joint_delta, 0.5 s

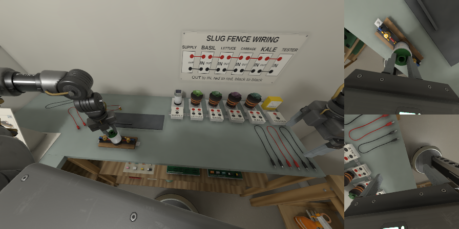R joints 137 49 -127 124 -75 25 -116, 428 -355 271, 0 0 -100, -100 -7 0, 110. L joints 111 66 -121 133 -75 -2 17, 364 403 112, 0 0 -100, 68 -73 0, 30. Torso joints 774. Base. Camera 126 19 617, 64 16 -75, 24 -97 0

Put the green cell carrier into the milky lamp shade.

R501501500501500500500500 L531503515503475537503498 B500500500
